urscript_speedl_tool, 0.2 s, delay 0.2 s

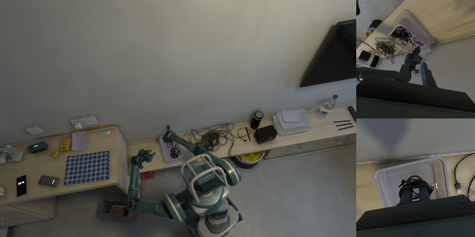R -209 1935 905, -7 97 24, 95 -1 30, 16. L -326 1751 714, 42 71 57, -80 0 60, 30. Base. Camera 1998, -6 86 50, 100 7 0

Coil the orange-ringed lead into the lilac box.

speedl(in_tool([0.000, 0.002, 0.016, 0.00, 0.00, 0.00]), a=5) # right
rq_move(200) # right
speedl(in_tool([0.000, 0.000, 0.000, 0.00, 0.00, 0.00]), a=5) # left
rq_move(186) # left
set_base([0.000, 0.000, 0.00])
